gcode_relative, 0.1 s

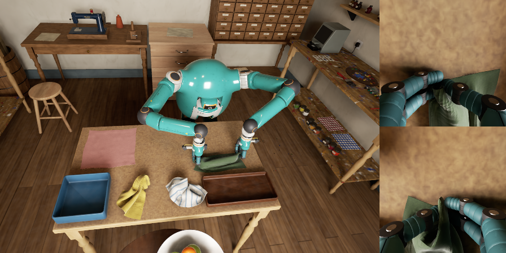R 523 -134 15, 0 0 -100, -100 0 0, 1, tips 0 -7 141, 12 10 143, -12 11 143. L 500 122 15, 0 -2 -100, 100 0 0, 0, tips 0 6 140, 12 -8 142, -12 -10 143. Base. Camera 1262 -337 1000, -71 14 -69, 13 99 7

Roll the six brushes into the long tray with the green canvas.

T1 G91 G1 X0.0 Y0.0 Z0.0 A0.0 B0.0 C0.0 S0.0
T1 M100 (thumb) 0.0 1.1 0.4
T2 G91 G1 X0.4 Y0.0 Z-0.5
T2 M100 (thumb) 0.0 -1.5 -0.1
T2 M100 (index) 0.0 1.4 0.6
